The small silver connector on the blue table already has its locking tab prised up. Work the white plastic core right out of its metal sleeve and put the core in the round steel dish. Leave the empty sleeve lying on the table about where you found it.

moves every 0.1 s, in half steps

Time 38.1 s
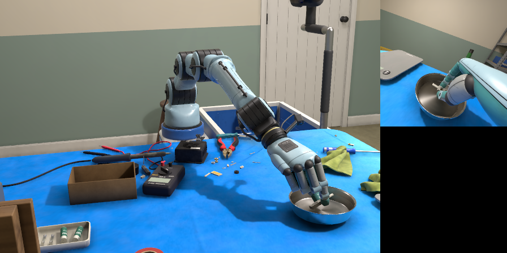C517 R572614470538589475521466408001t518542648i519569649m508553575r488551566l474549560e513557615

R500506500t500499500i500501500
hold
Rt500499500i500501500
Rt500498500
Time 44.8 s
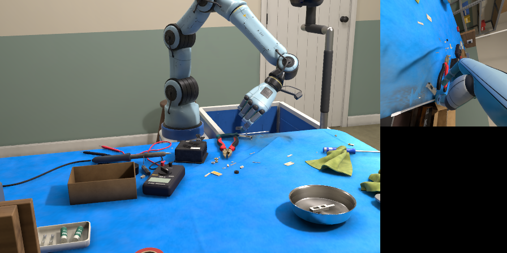C517 R547612610445580523462500407017t517531648i518580649m507552588r488548579l474546571e522501688

R520532491513502531500
R513540494508500522500
R505542497
R502536500
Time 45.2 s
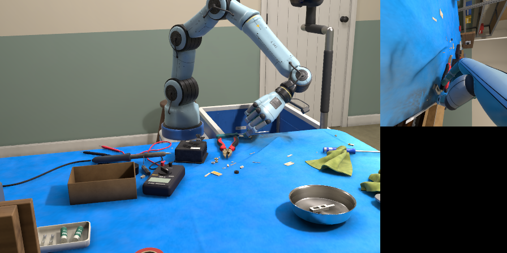C517 R549617609434570528461500408017t517531648i518580649m507552588r488548579l474546571e532508680

R500522500
hold
hold
Rt501504500i500498500
Rt501507500i500495500
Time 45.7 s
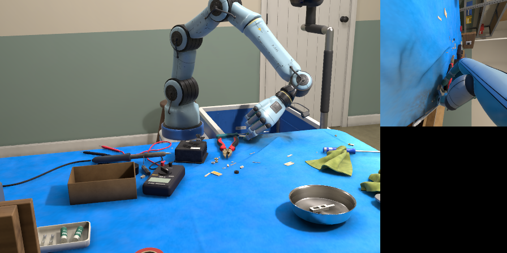C517 R549620609433569528462500408016t517531648i518579649m507552588r488548579l474546571e533509680

hold
Rt501507500i501494500
Rt501506500i501494500
Rt501506500i501493500
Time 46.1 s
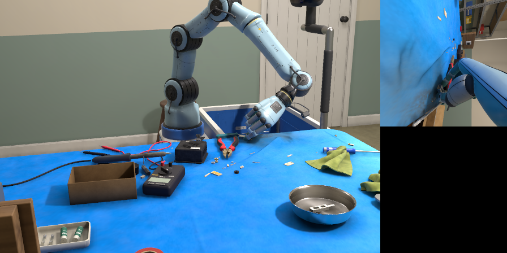C517 R549620609433569527462500408006t517539649i518575650m508552588r488548579l474546571e533509680

Rt501506499i501492499
Rt500502499i500496499
Rt501506498i501493498m500500499r500500499l501500499
Rt501510497i502489496m500500496r500500496l501501497
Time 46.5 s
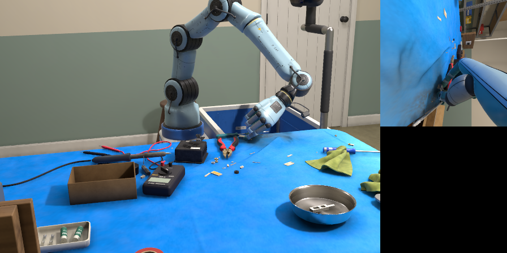C517 R549620609433569527462500408003t518541648i518573650m507552588r488548579l474546571e533509680

Rt501512496i502486495
Ri502487496m500500496r500500496l501501497
Rm500500496r500500497l501501497
Rm500500496r500500497
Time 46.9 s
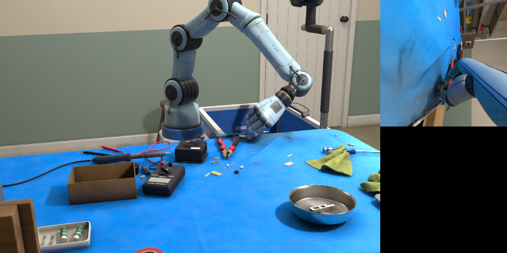C517 R549620609433569527462500408002t518542648i518572650m508552583r488548574l475547567e533509680

Rm500500496r500500497l500500497
Rm500500496r500501497l500500497
hold
R500494500t501511497m500500497r500501497l500501497
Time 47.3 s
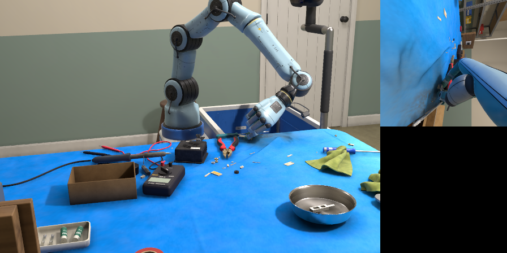C517 R549620609433569527462500408002t518542648i518572650m508553578r488548570l475548563e533509680

R504480499m500500497r500501497
R511470498500508500500t501510498i502489497m500501497
R517468497500522500500t501507498i501493498r499502499l500501499
R519478495500534500500t501506498i501495498m500500501r499501500l500500501
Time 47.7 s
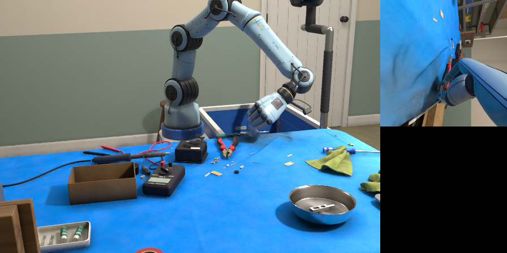C517 R550616608435570530458500409003t518541648i519571650m508553575r488550568l474549561e533509679

R519488497500542500500t501507498i501494498m500499503r500501502
R519496497500544500500t501508498i501492498
R519500497502544500500t501509498i501491498m500500501r500501500
R519502497502544500500t501510497i501490497m500501499r499501498l501501499
